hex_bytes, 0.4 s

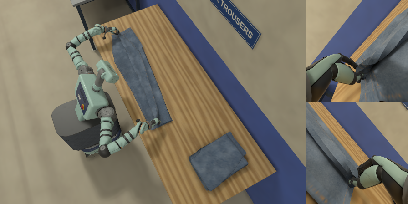R -7 1677 653, 28 94 17, 80 -33 49, 0, tips 15 29 105, 18 43 106, 3 39 107. L -386 1679 1569, 37 91 19, -82 42 -40, 0, tips 19 -40 102, 18 -57 104, 4 -34 103. Base. Camera 1710, -2 90 45, 100 3 0

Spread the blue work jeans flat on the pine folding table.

8007DA82585E80B7EDFFE80080080080080080080080080080380D80F7B080A800FFF800800800800800800800800800800800800
